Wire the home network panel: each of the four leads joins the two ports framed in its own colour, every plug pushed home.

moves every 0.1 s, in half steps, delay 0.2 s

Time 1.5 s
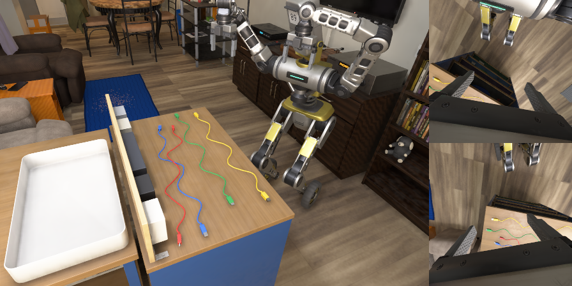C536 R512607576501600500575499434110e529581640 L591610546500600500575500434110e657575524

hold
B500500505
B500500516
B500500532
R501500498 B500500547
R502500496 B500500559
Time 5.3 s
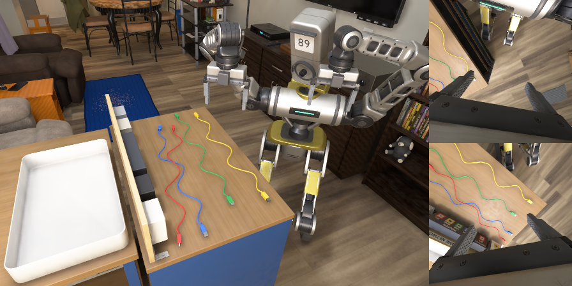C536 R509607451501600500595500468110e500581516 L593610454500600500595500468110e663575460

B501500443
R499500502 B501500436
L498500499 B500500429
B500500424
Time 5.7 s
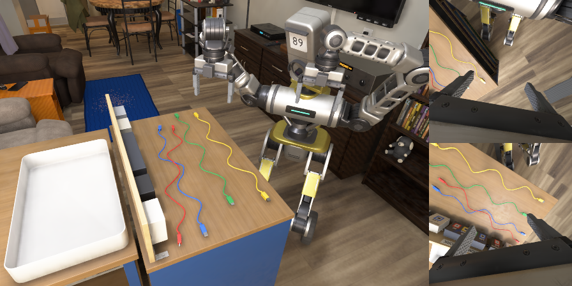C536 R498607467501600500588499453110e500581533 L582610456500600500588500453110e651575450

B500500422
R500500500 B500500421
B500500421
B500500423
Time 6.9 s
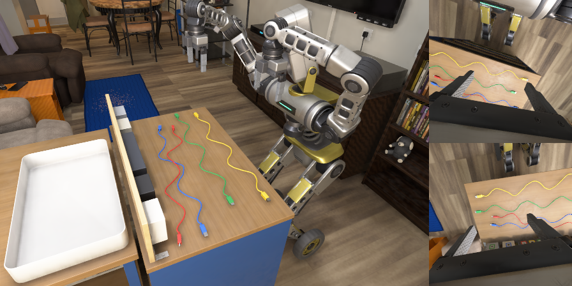C536 R484607535500600499547499412110e523581588 L547610479500600500547500412110e601575435

R500500498 L502500498
hold
R500500498
hold
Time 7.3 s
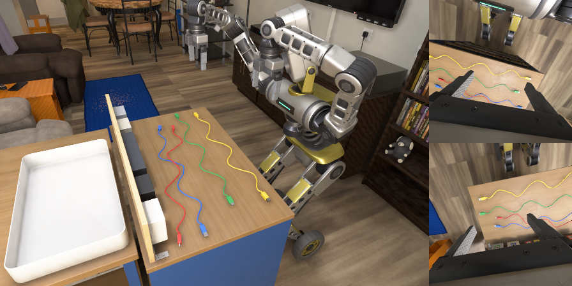C536 R484607537500600500545499411110e524581590 L546610480500600500545500411110e599575435

hold
E507505
E523518
E539530
E541532
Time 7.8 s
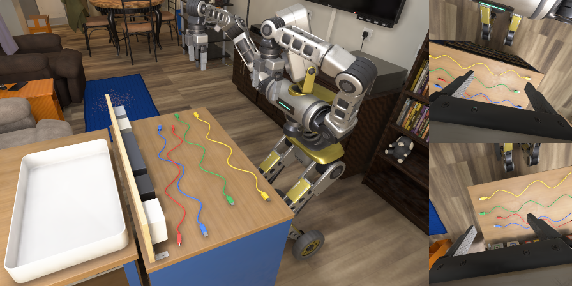C536 R484607537500600500545499411110e524581590 L546610480500600500545500411110e599575435

hold
hold
hold
hold
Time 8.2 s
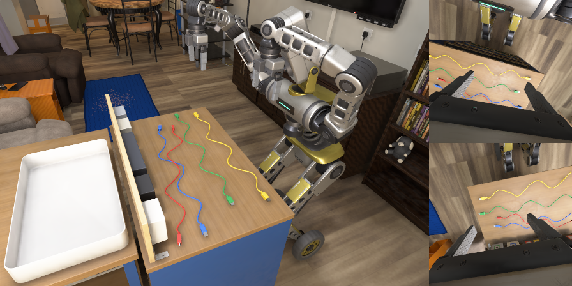C536 R484607537500600500545499411110e524581590 L546610480500600500545500411110e599575435

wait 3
R500498500 L500498500
R500486500e500486500 L500486500e500486500
R500468500e500468500 L500468500e500468500
R500454500e500456498 L500454500e500456500
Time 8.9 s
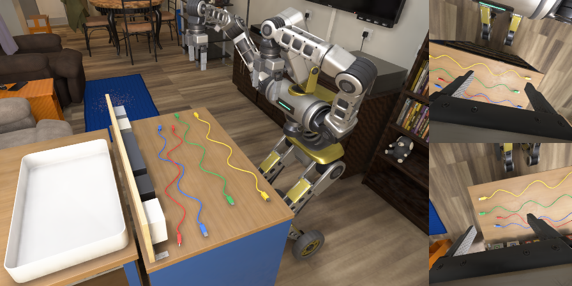C536 R484607537500600500545499411110e524580590 L546610480500600500545500411110e599574435

R500452500e500454498 L500452500e500456502
R500456500e500458500 L500456500e500458500
R500466500e499460504 L500466500e500460498
R500482500e499476504 L500482500e500474498
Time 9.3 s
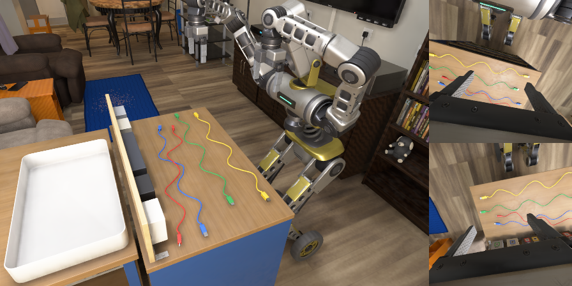C536 R484597537500600500545499411110e524571589 L546600480500600500545500411110e599565435

hold
hold
hold
hold
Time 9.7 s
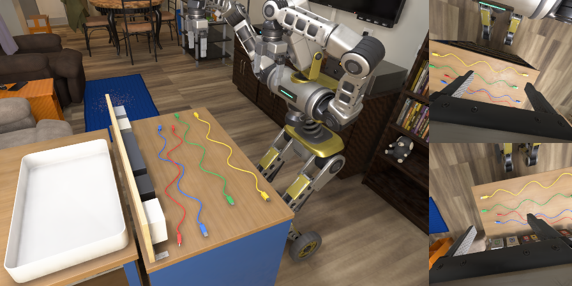C536 R484594537500600500545499411110e524568590 L546597480500600500545500411110e599562435

R496500499492506501494 L496502497500494500494
R492498501484512501489 L489506492500486502489
R486496502471522501500 L480510486499476504500
R479494503459532501494 L473514479499466504494
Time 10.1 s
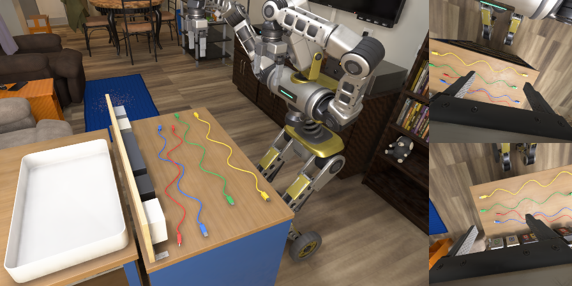C536 R483594537500600494541494409099e524569592 L545597479499600500549500413099e599562435

R471490503445542499500 L466520474499456506500
R464486506433548499495 L459524469499446506495
R460482509428554496500 L455528464501442508500
R457478515424554493494 L454530462501440508494e486510487
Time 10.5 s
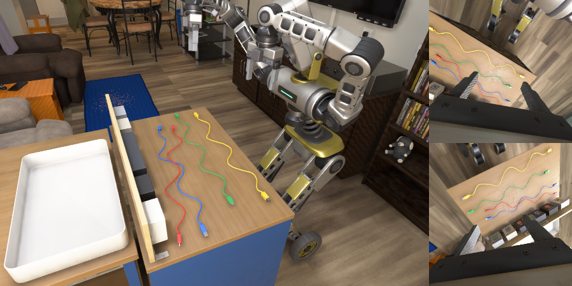C536 R478592538493590458514459410088e525576607 L538601474496600499574502433088e599562434

R454478519423554489500 L454530460499438508500e484510489
R451480524421552486495 L454530458499438508495e483510491
R450482530420552482500 L455532458498438510500e485508493
R450484534418550480494 L455534458498438510494e480514488
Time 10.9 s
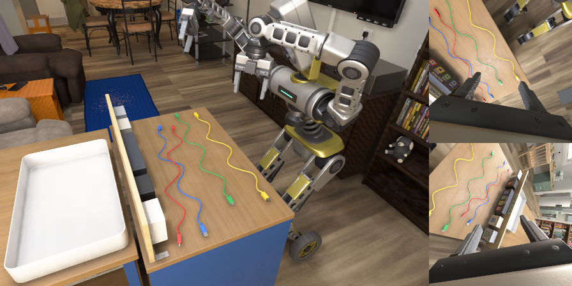C536 R468587542473556421478417449077e528596625 L528608465491600495596507472077e595564432

R449490540419546476500 L457534456498438510500e481512493
R448498544419544474495 L457534454498438512495e483512493
R447508546420542470500 L459534456498438512500e483510495
R449516546421538466494 L461536455498440512494e475516490
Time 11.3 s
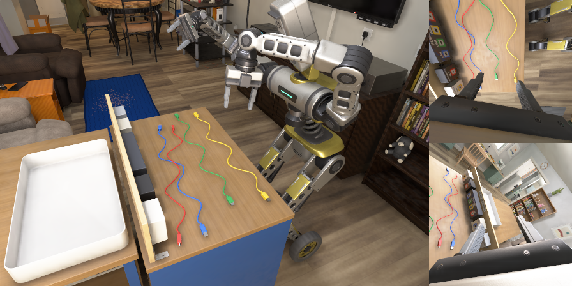C536 R457585550449511415456412515066e528624633 L519615455487599489597515518066e591567431

R452526543427534467500 L465534457498446512500e479514490
R457532537432530468500 L468530460498450512500
R458538533437526467494e503566482 L470528462498452512494
R457548527437524465500e485588459 L470530462498452512500e479518492
